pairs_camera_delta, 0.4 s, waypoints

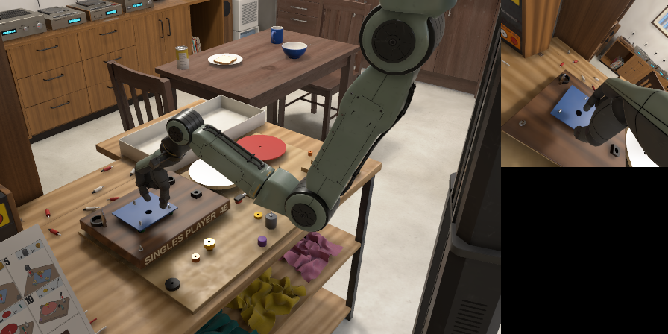R -251 87 1283, 4 89 45, -79 -25 56, 22, tips 20 32 149, 19 94 150, 8 53 82, -13 50 72. Base. Camera 869, 0 -86 -52

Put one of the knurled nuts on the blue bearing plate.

position x=+0 y=-4 z=-2 rotation rx=-0.5 ry=+0.0 rz=-0.1 grip=+3 thumb thumb_x=+0 thumb_y=-5 thumb_z=+0 index index_x=+0 index_y=-5 index_z=+0 middle middle_x=+0 middle_y=+0 middle_z=+7 ring ring_x=+0 ring_y=-2 ring_z=+7 | base forward=+0 left=+0 turn_left=+0.0
